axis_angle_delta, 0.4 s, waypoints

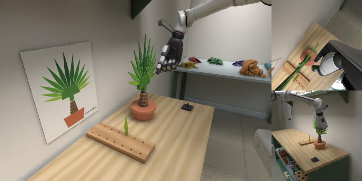R 590 -365 1070, 32 73 -60, 4 -65 -76, 5, tips 21 48 177, 22 85 178, 9 62 105, -14 57 94, -30 56 85. Base. Camera 490 480 1315, 24 -88 -40, -96 -26 -1

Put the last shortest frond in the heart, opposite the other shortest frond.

position: 2.5 11.5 -0.7; rotation: -0.62 0.75 -0.23 25.7; gripper: 0.4; thumb: 0.0 0.0 0.0; index: 0.0 0.0 0.0; middle: 0.0 0.0 0.0; ring: 0.0 0.0 0.0; little: 0.0 0.0 0.0
